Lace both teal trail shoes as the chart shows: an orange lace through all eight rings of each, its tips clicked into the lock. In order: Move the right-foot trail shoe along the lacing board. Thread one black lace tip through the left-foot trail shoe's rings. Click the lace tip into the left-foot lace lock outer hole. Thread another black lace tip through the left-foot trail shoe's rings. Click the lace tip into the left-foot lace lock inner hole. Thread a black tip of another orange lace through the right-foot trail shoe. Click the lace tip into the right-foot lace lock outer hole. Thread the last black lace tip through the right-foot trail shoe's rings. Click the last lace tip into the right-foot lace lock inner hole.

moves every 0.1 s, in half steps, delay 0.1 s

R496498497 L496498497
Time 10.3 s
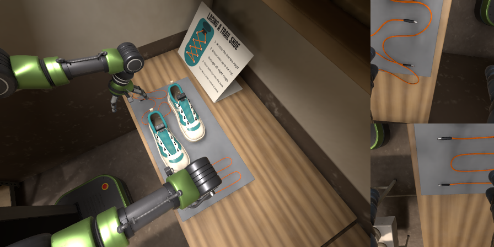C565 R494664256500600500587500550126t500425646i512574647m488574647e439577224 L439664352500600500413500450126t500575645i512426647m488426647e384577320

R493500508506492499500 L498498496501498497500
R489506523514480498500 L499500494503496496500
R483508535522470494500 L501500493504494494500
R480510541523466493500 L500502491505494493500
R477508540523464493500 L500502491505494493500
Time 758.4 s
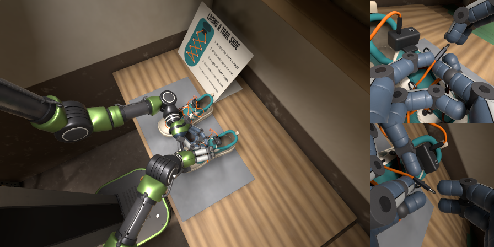C565 R524663296587534535543412479013t500484630i512514631m488514631e443622196 L518667303582528450454480414000t500508645i512494645m488522598e411621308

hold
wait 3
R496498495
R491494491
R487490486
R486488485
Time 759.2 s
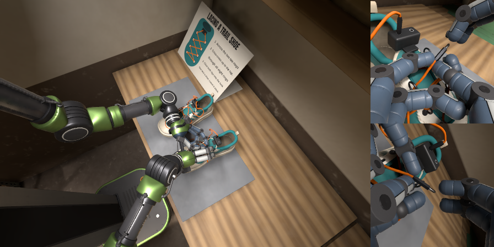C565 R523663296587534535543412479014t500484630i512515631m488515631e443622196 L518667303582528450454480414000t500508645i512494645m488522598e411621308

R488486484
R489486481
R491488482
hold
hold
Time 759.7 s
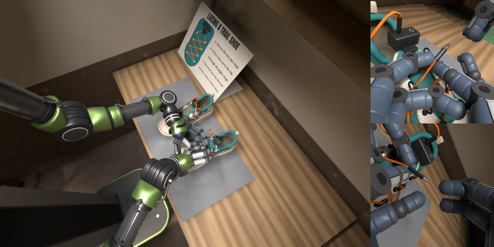C565 R521661292587534535543412479014t500484630i512515631m488515631e441622192 L518667303582528450454480414000t500508645i512494645m488522598e411621308

hold
hold
R508502498501500515500 L499496503512500501500
R516506497501500530500 L500494504521498503500
R525508497502498541500 L500494504530498503500
R525510497503496543500 L499494503533496504500
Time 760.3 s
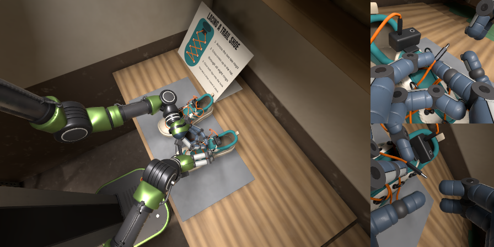C565 R523661292583543535552417478014t500484630i512515631m488515631e441622195 L519667304582532452454486412000t500508645i512494645m488522598e409621307

R525510497506494544500 L501494502533496504500
R527508496507492543500 L502494504534496506500
R527508496509490542500 L501496502534496506500
R525508497511488541500 L501496502536494505500
R523510498513486540500 L501496502535494503500
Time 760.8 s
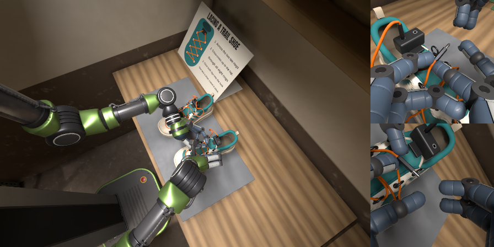C565 R527664291566563541574436479014t500484630i512515631m488515631e445622201 L519666305581545463457504410000t500508645i512494645m488522598e405622305

R519510498515486540500 L499494503533494504500
R517510498516484539500 L499494503533494504500
R515510499518484538500 L500496500533492504500
R515510499520484537500 L500496500534492501500
R514510498520484537500 L502496499534492501500
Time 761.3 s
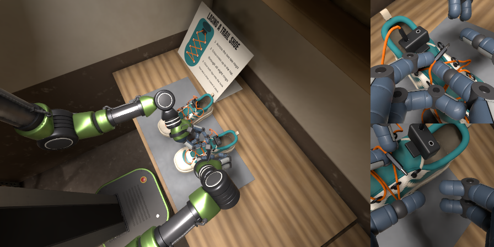C565 R531667291541574554591463482014t500484630i512515631m488515631e454622208 L519666306581555479460525412000t500508645i512494645m488522598e401622302

R513510498522484536500 L500496500534492501500
R509510500521486534500 L500496500532492502500
R504510500521486534500 L500496500533492500500
R501510502522486536500 L500498500533492500500
R497510504520486537500 L500498500533492500500
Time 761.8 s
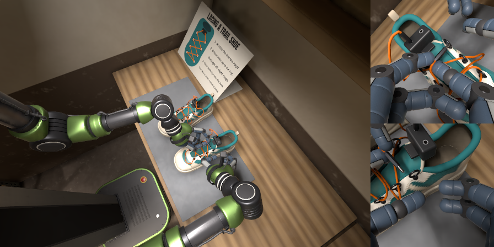C565 R533669292514571569599491489014t500484630i512515631m488515631e466620212 L520665307581558498465546419000t500508645i512494645m488522598e397622300

R496510506521488539500 L502498499532492498500
R496508506518490538500 L503498501534492497500
R495508504518492538500 L502500499531492496500
R496504502510494526500 L500498500522494496500
hold
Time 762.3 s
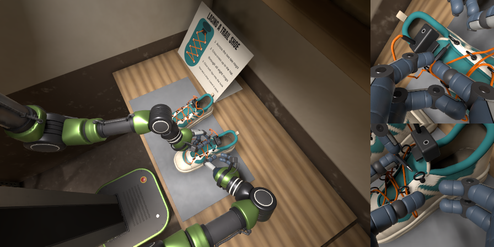C565 R532671293489560579598520499014t500484630i512515631m488515631e480615216 L521665307581555517470565430000t500508645i512494645m488522598e395622300

R497498499502500504500
hold
hold
hold
hold
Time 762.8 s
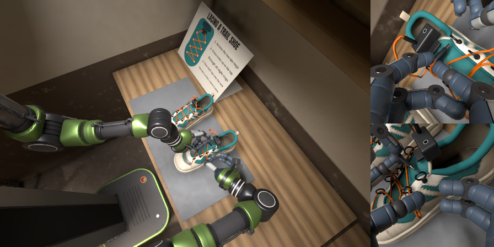C565 R532671293485557580597526500014t500484630i512515631m488515631e483613217 L521665307582554521472569433000t500508645i512494645m488522598e394622300

hold
L498500501
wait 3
L498500496498502501500
L502502495496502500500
L505502491496502500500
L506504490496502500500
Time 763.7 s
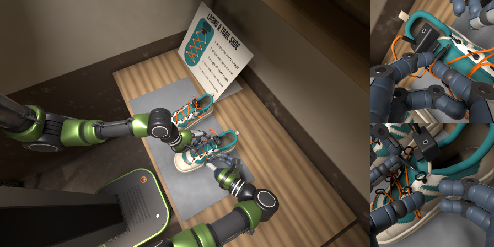C565 R532671293485557580597526500014t500484630i512515631m488515631e483613217 L521666307582554519471568433000t500508645i512494645m488522598e394622300

L506504488
L505506491
L503504492
hold
hold
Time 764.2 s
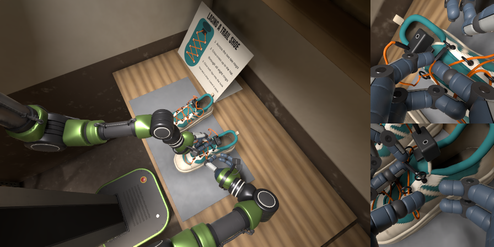C565 R532671293485557580597526500014t500484630i512515631m488515631e483613217 L522667305582554518470567432000t500508645i512494645m488522598e396622300

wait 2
L502498499502500499500
R498498501499498498500 L505500496504502498500
L506502495504502500500
R500498500 L507502492505502502500
R499500498499498498500 L506502490515504504500
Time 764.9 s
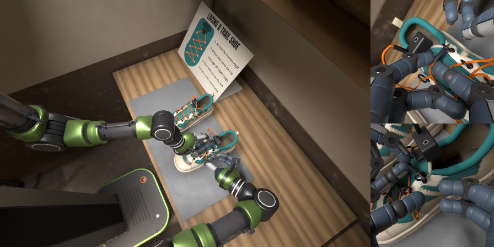C565 R532671293484558580597525501014t500484630i512515631m488515631e483613217 L523667305582554518470568433000t500508645i512494645m488522598e397622300

L508500489525504506500t500500499i500502499
L506500490535506508500i500503499
R500498500499500498500 L506498490535506508500t500501500i500504498
L504498494525506506500t500501501i500505498
Lt500502502i500506498
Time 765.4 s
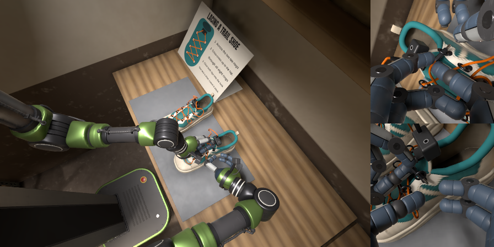C565 R532671293484558580597524501014t500484630i512515631m488515631e483613217 L525667303581553525465577447000t500507644i512494645m488522598e399622300

L500498500505502502500t500501502
hold
L500500500
Li500504498
R496500502 Lt500501500i500503498
R491502509502504504500 Lt500501499i500502498
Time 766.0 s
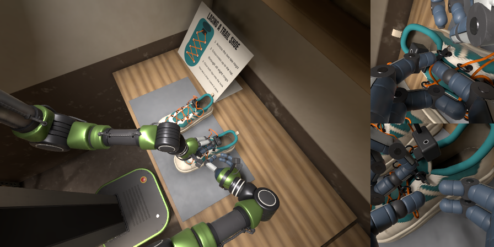C565 R532671293485559580597524501014t500484630i512515631m488515631e483613217 L525667303580553527463580453000t500508645i512495645m488522598e400622300

R487504515501506506500
R485506516502508508500
R487506515501508506500
R491504513
R493504512
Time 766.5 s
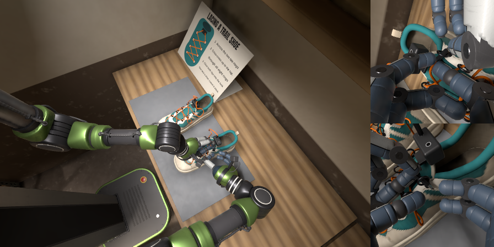C565 R530672296486557581596528498014t500484630i512515631m488515631e482614218 L525667303580553527463580452000t500508644i512496644m488522598e401622300

R496504511
R495502509 Lt500499501i500500501
Lt500498501
Lt500497501i500501501
Li500502500
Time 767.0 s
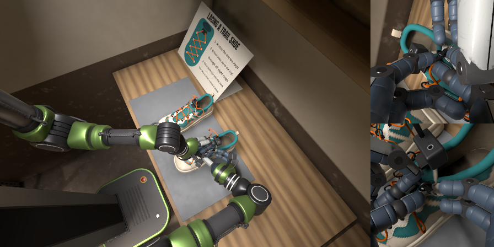C565 R530673298486557581596528497014t500484630i512515631m488515631e482614218 L525667303580553527463580452000t500507645i512495645m488522598e400622300

R500500500 Lt500499500i500503499
Lt500500499i500504498
Lt500502499
Lt500503499
Rt500505500i500496500m500496500 Lt500503499i500504498
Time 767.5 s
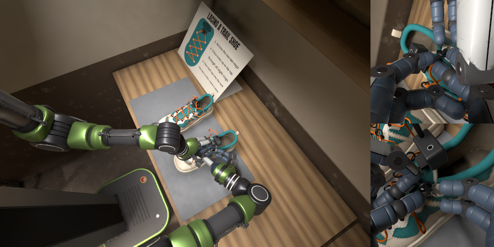C565 R530673298486557581596528497014t500484630i512515631m488515631e482613218 L525667303580553527463580452000t500507645i512495645m488522598e400622300

Ri500495500m500495500
Rt500505500i500495500m500495500 Lt500501501i500502499
Rt500506500i500495500m500495500 Lt500499501i500501499
Rt500506500i500495500m500495500 Lt500497501i500500499
Rt500506500i500495500m500495500
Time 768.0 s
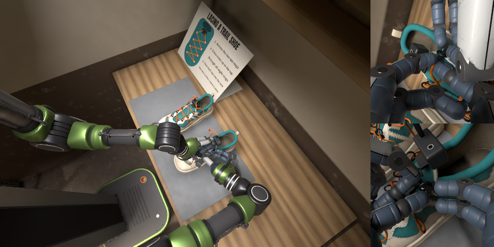C565 R530673298486557581596528497002t500490630i512510631m488509631e482614218 L525667303580553527463580452000t500508644i512496644m488522598e400622300

Rt500501499i500499500m500499500
Rt500503498i500498499m500499499 Lt500501500i500501500
Rt500504497i500498498m500499499 Li500503500
Ri500497498m500498498 Lt500502500
Rt500505497m500498499 Li500503500
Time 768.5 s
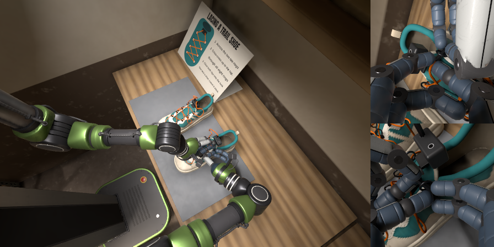C565 R530673298486557581596528497000t500492630i512507631m488506630e482614218 L525667303580553527463580452000t500507645i512495645m488522598e401622300

Ri500496498m500498499 Li500503499
Rt500505497 Lt500505501i500497500
Rt500506496i500495497m500498499 Lt500506501
hold
Ri500494497m500498499 Lt500508502i500497500
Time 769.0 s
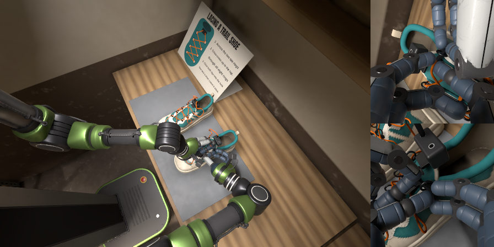C565 R530673298486557581596528497000t500493629i512508631m488504629e482613218 L525667303580553527463580452000t500510645i512494645m488522598e401622300

Rt500507496m500498499 Lt500508503i500496501
Lt500507503i500496501
Rt500502499i500497498m500499500 Lt500505503i500496501
Rt500502499i500496498m500498500 Lt500504502i500496500
Rt500503498m500498499 Lt500504502i500496500
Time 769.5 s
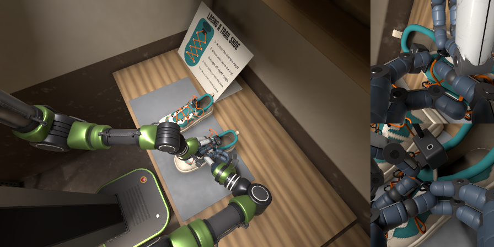C565 R530673298486557581596528496000t500497628i512507630m488504629e482613219 L525667303580553527463580452000t500511645i512489646m488522598e400622300

Rt500504497i500495497m500497498 Li500496501
Rt500505497i500494497m500496498 Lt500505502i500497501
Lt500506502
Lt500507502
Rt500505497i500493497
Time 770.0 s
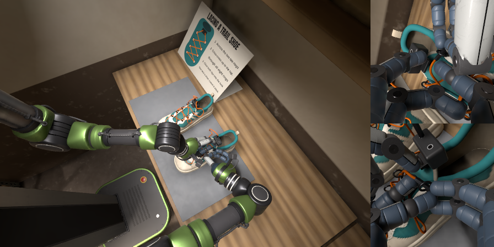C565 R530673298486557581596528496000t500497627i512507630m488504629e482613219 L525667302580553527463580452000t500511645i512485646m488522598e400622300

Lt500508503
R498504496m500496498
R501508493
R505512491i500493496m500495498
R508512489t500504497i500495497m500496499 Lt500508502
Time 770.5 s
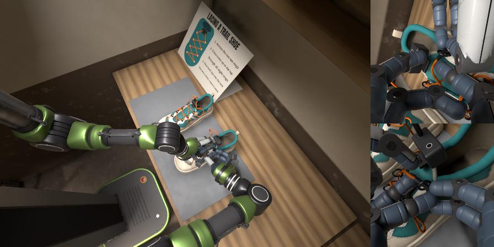C565 R530674298486557581596528497000t500497628i512506631m488504629e483613219 L525666303580553527463580452000t500512646i512485646m488522598e400622300

R508512489499500498500t500502499i500497498m500498500 L498502501
R510510489496500497500m500499500 L496502500t500507502
R509508491495500494500 L490496498t500506501
R509506491494500492500t500502499 L485492496t500505501
R504504494495500494500 L482486495t500502501
